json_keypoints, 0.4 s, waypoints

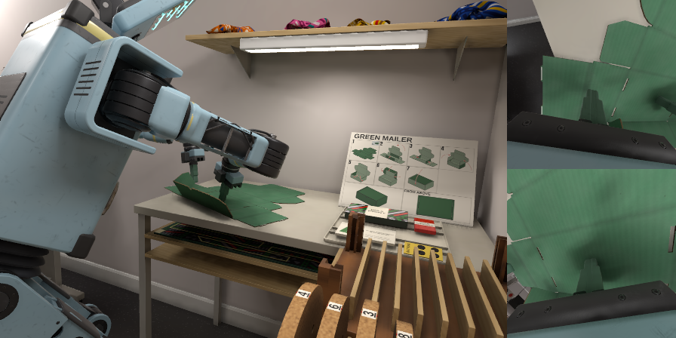R 532 16 15, 4 34 -94, -8 -94 -34, 0. L 561 224 40, -4 -23 -97, -8 -97 23, 0. Base. Camera -254 -874 335, 72 68 -17, 69 -72 5
{"right": {"points": [526.5, -24.4, 127.8, 532.3, 25.8, 18.5, 530.7, 7.0, 11.7]}, "left": {"points": [565.0, 250.7, 156.7, 559.7, 213.9, 42.2, 561.4, 233.3, 37.6]}, "base": [0.0, 0.0, 0.000]}

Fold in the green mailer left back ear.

{"right": {"points": [525.7, -23.2, 115.2, 530.2, 26.3, 5.6, 528.6, 7.6, -1.1]}, "left": {"points": [647.8, 220.1, 139.6, 645.3, 209.9, 19.7, 647.1, 229.8, 19.6]}, "base": [0.1, -0.1, 0.000]}
